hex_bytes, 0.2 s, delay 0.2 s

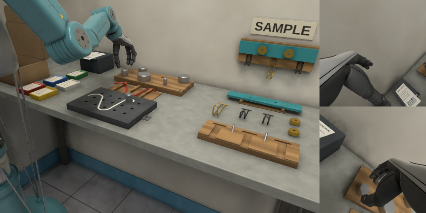R -145 307 1011, 0 100 0, 60 0 80, 48, tips 15 15 124, 21 78 126, 4 79 125. L -309 -31 1115, 0 100 0, -58 0 -81, 96, tips 15 12 123, 21 -106 124, 4 -106 125. Base. Camera 384, 1 45 89, 100 -2 0

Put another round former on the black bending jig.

8038048098008008008218008178008007ED8008067EC800800800800800800800000800800800800800800800800800800800800
